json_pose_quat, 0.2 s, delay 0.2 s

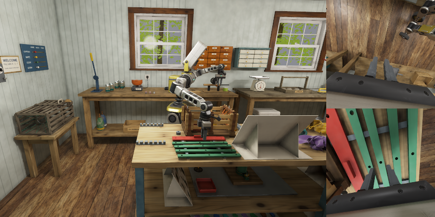R 293 -679 904, 0 0 -100, 36 -93 0, 33. L 360 430 1092, 0 0 -100, -94 -33 0, 19. Base. Camera 355 -1764 1403, -29 92 -28, 95 30 1
{"right": {"position": [0.293, -0.679, 0.904], "rotation": [0.001, -0.983, -0.183, -0.001], "gripper": 0.033}, "left": {"position": [0.360, 0.430, 1.092], "rotation": [0.000, 0.816, -0.578, -0.001], "gripper": 0.019}, "base": [0.000, 0.000, 0.000]}

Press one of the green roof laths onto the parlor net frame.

{"right": {"position": [0.294, -0.679, 0.858], "rotation": [0.002, -0.983, -0.183, -0.001]}}
